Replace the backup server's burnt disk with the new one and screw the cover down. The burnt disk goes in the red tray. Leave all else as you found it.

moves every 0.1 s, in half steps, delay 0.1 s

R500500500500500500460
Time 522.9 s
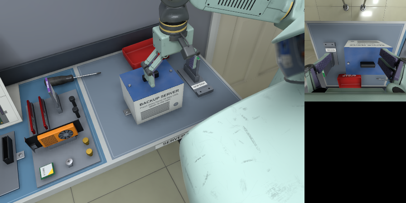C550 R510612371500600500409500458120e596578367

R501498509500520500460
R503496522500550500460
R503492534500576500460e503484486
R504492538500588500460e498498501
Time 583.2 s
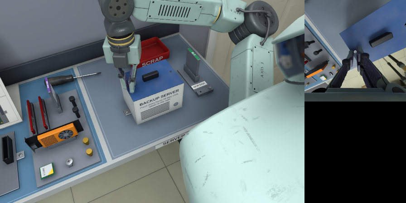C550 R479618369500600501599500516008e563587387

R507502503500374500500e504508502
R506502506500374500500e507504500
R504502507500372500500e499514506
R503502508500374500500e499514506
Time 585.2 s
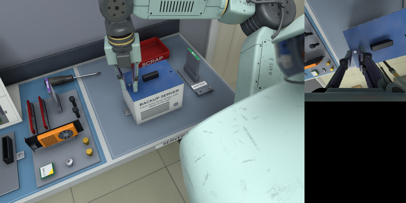C550 R479618369500600500597500477018e566577382

R494500502500626500500e493504504
R495500503500626500500e492508505
R494502506500628500500e493510507
R497500507500626500500e498504504
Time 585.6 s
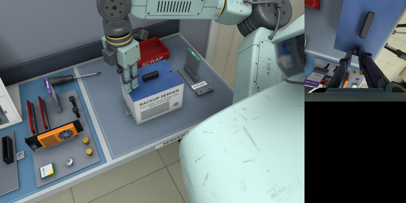C550 R478618370500600500553500415018e564578383

R497500507500628500500e501494497
R500500507500630500500e503496498
R500500507500628500500e501506502
R503500508500630500500e504506502
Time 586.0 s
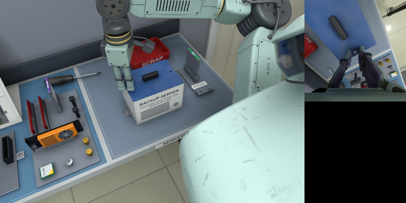C550 R478618371500600500466500406018e565578383

R504502507500626500500e507496496
R505500504500626500500e509496496
R507500503500626500500e506506501
R508500502500630500500e507504500
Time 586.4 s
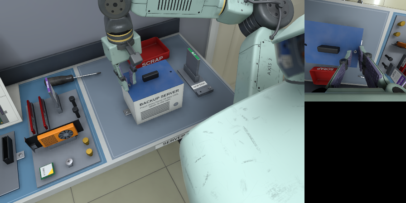C550 R479618372500600500405500468018e566578383

R507502500500626500500e510494493
R506502498500628500500e508494495
R507502496500626500500
R507502496500626500500e511482488
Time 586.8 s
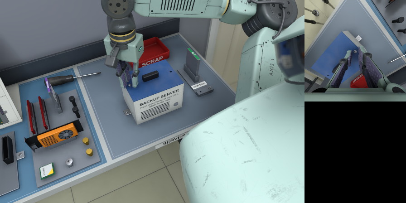C550 R480618372500600500422500563018e568576381

R506502494500618500500e511478483
R501502497498578501500e507482486
R499502498498532501500
hold
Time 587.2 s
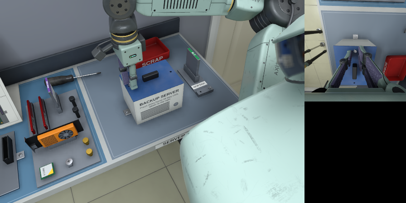C550 R481618371500600500459500591018e570572378

hold
R498502501500478500491
R498502501502456499491
R497502502500432500483
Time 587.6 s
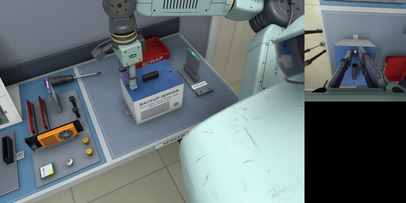C550 R481618371500600500447500585011e569574379

R497500502500412500500
R495500503500392500500
R494500502500378500500e470558534
R493500500500374500500e475536521
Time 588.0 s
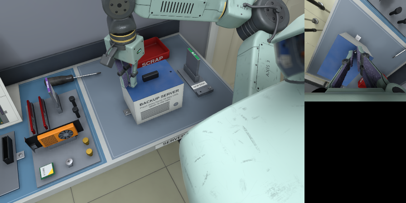C550 R480618372500600500405500530008e564585386

R493500500500372500500e483518511
R493500497500370500500e492502503
R493500497500370500500e494494499
R494500494500374500500e495490496
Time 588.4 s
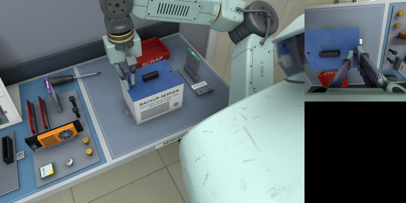C550 R478618372500600500417500444008e562586387

R496500493500372500500e493498500
R497500492500370500500e492504503
R498500494500372500500e496500501
R500498493500374500500e497498499
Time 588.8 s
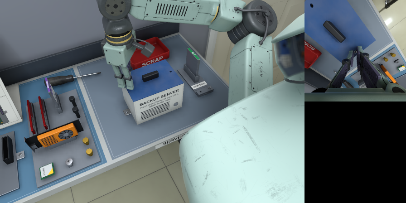C550 R477618371500600500493500400008e561586388

R502498492500374500500e497504502
R503498493500370500500e498502501
R506498494500372500500e502498499
R506498494500372500500e505494497
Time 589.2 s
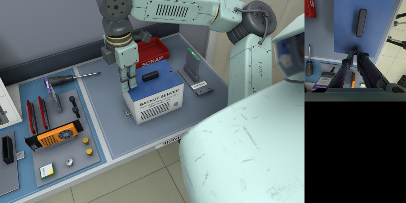C550 R478618369500600500580500440008e562587388

R507498496500372500500e504502499
R506498498500372500500e506500498
R507498500500370500500e506500498
R507498500500372500500e501506502
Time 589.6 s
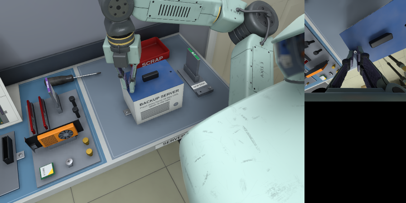C550 R479618369500600500599500515008e563587387

R507498503500372500500e502510503
R505498504500374500500e503504501
R503498505500374500500e499512506
R503498505500374500500e498510504
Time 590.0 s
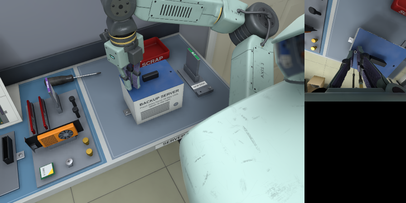C550 R481618370500600500550500587008e563589388

R502498506500382500500e494520509
R501498504500424500500
R500498500500468500500
R500498500
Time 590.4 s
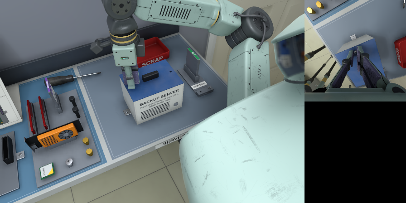C550 R481618370500600500495500600008e561592390

hold
R500498500500504500510
R501498497500520500500
R501498497500540500500e512476490
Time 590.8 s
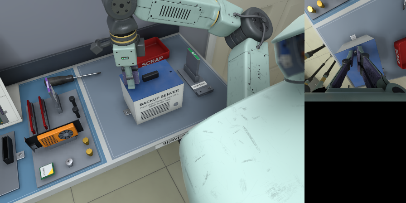C550 R481618370500600500500500600013e562592390

R499500496500564500500
R498500497500584500500e521454477
R497500495500606500500
R497500495500618500500e524434463
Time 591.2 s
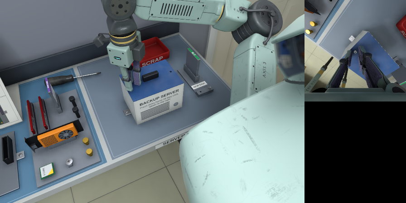C550 R480618370500600500554500584018e565583385

R495500496501626502500e516452473
R495500496501624502500e502480489
R493500497500628500500e494500502
R493500500500628500500e491502504
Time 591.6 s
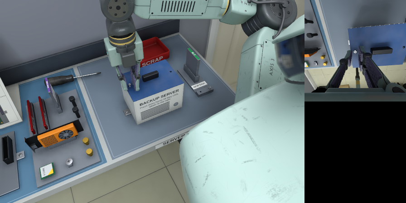C550 R479618369500600500600500501018e567577382

R492500503500628500500e492504505
R494500502500628500500e493504504
R495500503500626500500e494508506
R496500505500628500500e495504503
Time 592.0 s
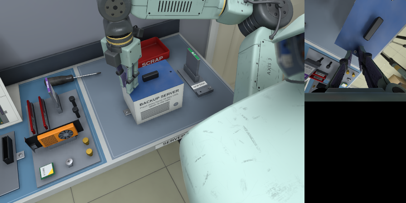C550 R478618369500600500572500430018e565578383

R496500508500630500500e497502502
R497500507500626500500e501496497
R500500507500626500500e502500499
R502500506500628500500e502506503
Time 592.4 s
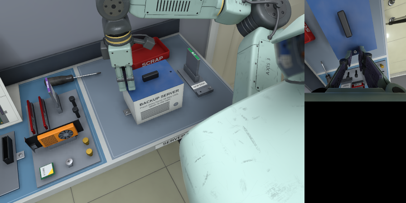C550 R478618371500600500477500403018e565577383

R502500506500626500500e502504503
R503500505500626500500e507494496
R506500506500628500500e508496495
R508500504500630500500e506506501
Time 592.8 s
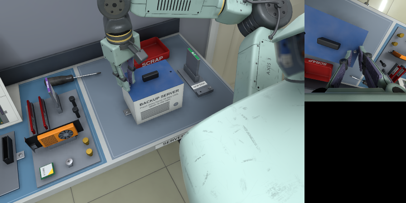C550 R478618372500600500415500447018e566577382

R507500503500628500500e506504501
R507500500500628500500e508494495
R508500497500628500500e508494495
R508500497500628500500e512480485
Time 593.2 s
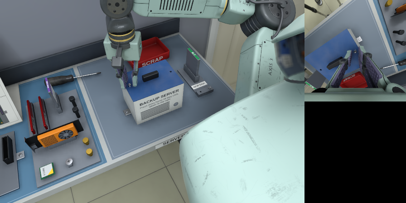C550 R480618372500600500406500533018e567577382

R505500497500626500500e510480486
R504500495500620500500
R502500496500578500500
hold
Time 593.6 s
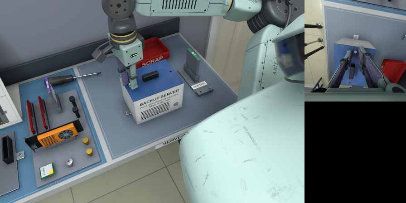C550 R481618371500600500457500590018e569571378

hold
hold
R498500501500480500482
R499500503498458501500
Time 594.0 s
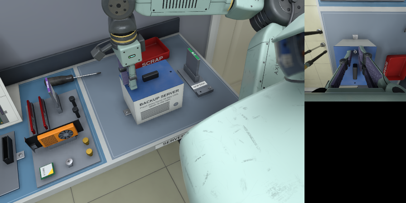C550 R481618371500600500454500589018e569572378

R498500504498436501500
R495500503500418500500
R494500502500398500500
R492500503500380500500
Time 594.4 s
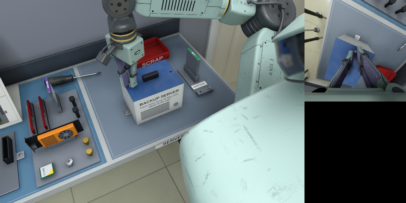C550 R480618372500600500409500542008e566581384

R493500500500372500500e477540523
R493500500500370500500e487516509
R493500497500374500500e494500502
R493500497498374501500e494496499
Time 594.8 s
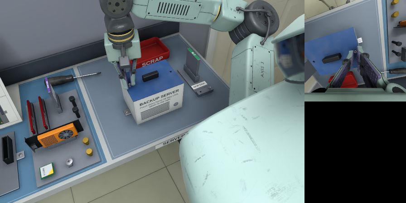C550 R478618372500600500411500454008e562587388

R494500494500374500500e498490497
R496500493500374500500e496498501
R497500492500372500500e495504503
R498500494500372500500e497500499
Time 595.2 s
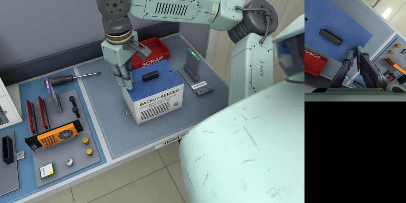C550 R477618371500600500480500402008e561586388

R500500493500372500500e499498498
R503500493500372500500e497504502
R503500493500372500500e499504503
R504500495500370500500e504500499
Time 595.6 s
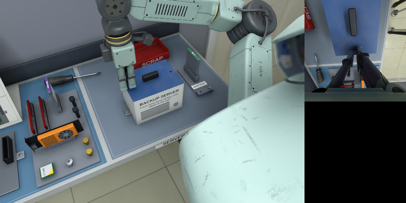C550 R478618369500600500565500424008e561587388

R505500497500374500500e507496496
R506500498500372500500e504502499
R507500500500374500500e504502499
R507500500500372500500e504502499
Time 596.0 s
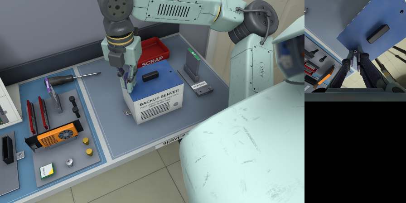C550 R479618369500600500600500492008e562587388

R507500503500374500500e504508502
R505498504500374500500e502508503
R504498507500370500500e503504501
R504498507501374502500e499514506
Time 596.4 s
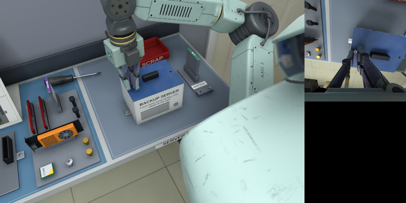C550 R481618369500600499560500580008e563588388

R502498506501372502500e499514506
R500498507501380502500e491520508
R499498506500422500500
R498500501500468500500
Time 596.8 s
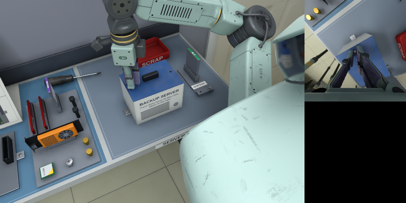C550 R481618370500600500498500600008e562592389

hold
hold
R499500498501520502510
R499500498501538502500e511480491
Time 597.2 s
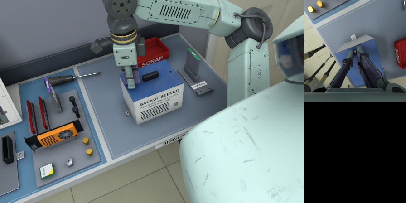C550 R481618370500600500500500600008e562592389

R499500498500536500500
R499500498500532500500
R498500497500562500500e516466485
R498500494500602500500e522442471
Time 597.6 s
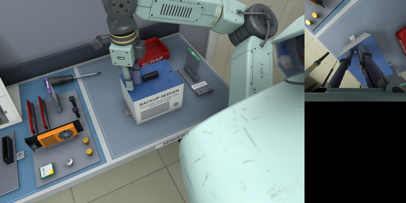C550 R480618370500600500531500595018e564587387

R498498494500624500500e525430462
R495500496500626500500e515450471
R493500497500628500500e503476486
R493500497500630500500e497496499
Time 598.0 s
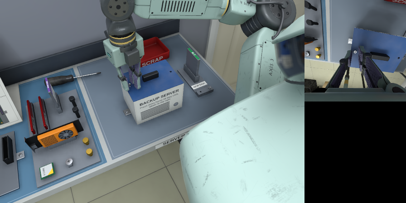C550 R479618369500600500597500526018e567577382

R493500500501626502500e495502503
R494500502501628502500e493504504
R494500502500626500500e492506505
R495500503500628500500e491510508
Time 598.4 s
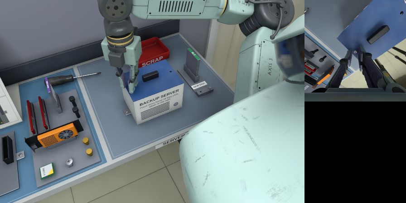C550 R478618369500600501587500450018e565577382

R494500506500628500500e495504503
R496500508500626500500e498500501
R497500507500626500500e499496498
R499500506500626500500e501502502
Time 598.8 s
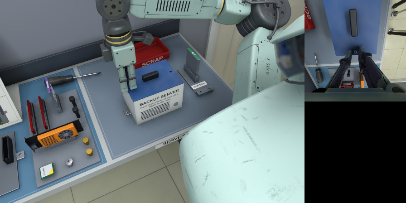C550 R477618370500600500503500400018e564578383

R502500506500628500500e501508504
R503500508500626500500e504502499
R504500507500628500500e508494495
R505500504500620500500e506500498
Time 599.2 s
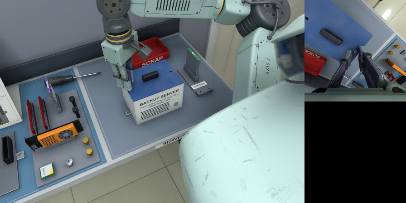C550 R478618372500600500432500426018e565578383

R504500502500578500500e502510506
R501500502500530500500
R500500500500506500500
hold
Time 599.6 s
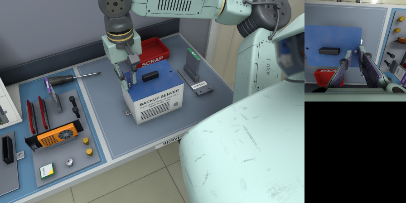C550 R478618372500600500411500454018e565579383

R499500498500496500482
R499500498500480500500
R499500498500466500500
R499500498500466500500
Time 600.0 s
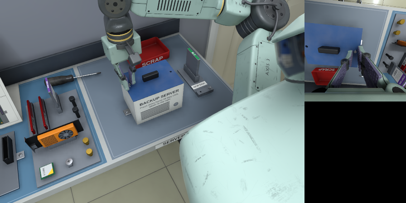C550 R478618372500600500419500441009e564581384

R497500499500468500500
R496500498500438500500
R497500495500400500500e485528514
R496500493498378501500e489518509
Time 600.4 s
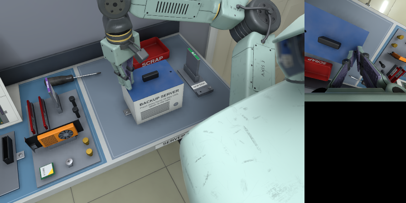C550 R478618371500600500460500408008e561586387

R497500492500374500500e497504502
R500500493500374500500e500498500
R500500493498374501500e500502500
R503500493498372501500e503502501
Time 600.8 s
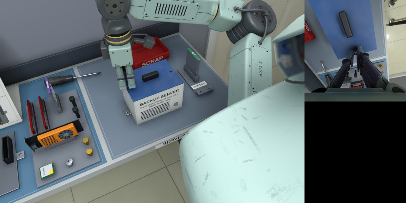C550 R478618370500600500536500407007e561586388

R503500493500372500500e504500499
R504500495500372500500e506496498
R507500496500372500500e503504501
R505500497500374500500e502510503
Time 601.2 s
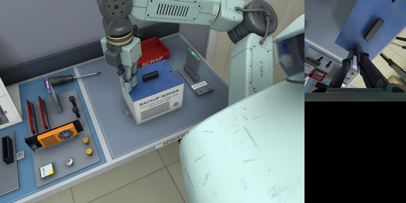C550 R479618369500600500595500470007e562586388

R506498498500372500500e504504499
R507498500500370500500e504504499
R506498501500370500500e507502500
R505498504499372498500e503502501
